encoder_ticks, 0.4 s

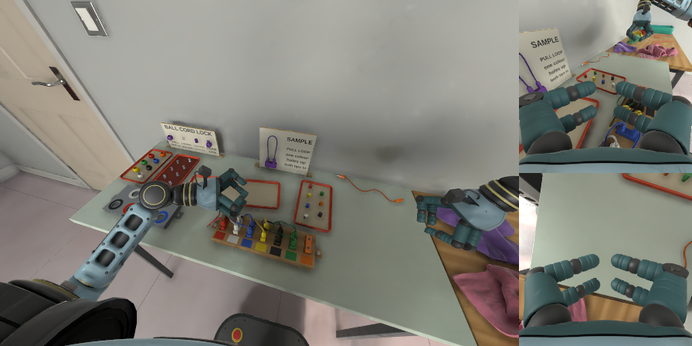R joints 34 69 -20 103 98 -104 15, 419 -332 111, -8 37 -93, 98 21 0, 13, tips 19 -14 110, 19 14 109, -19 15 109, -19 -15 109. L joints -12 36 5 132 98 -55 38, 411 111 141, 39 -91 -17, -92 -39 0, 21, tips 19 19 109, 19 -19 109, -19 -19 109, -19 19 109. Torso joints 589. Base. Camera 131 18 512, 69 16 -71, 22 -97 0
2435,2829,1825,3217,3166,860,2216,13,19,-14,110,19,14,109,-19,15,109,-19,-15,109,1907,2462,2105,3544,3168,1420,2475,21,19,19,109,19,-19,109,-19,-19,109,-19,19,109,589,0,0,2048

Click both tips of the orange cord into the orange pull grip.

2429,2835,1829,3224,3170,864,2218,12,19,-14,109,19,14,109,-19,16,109,-19,-15,109,1901,2462,2109,3549,3170,1420,2474,21,19,18,109,19,-18,109,-19,-19,109,-19,19,109,589,72,-4,2048
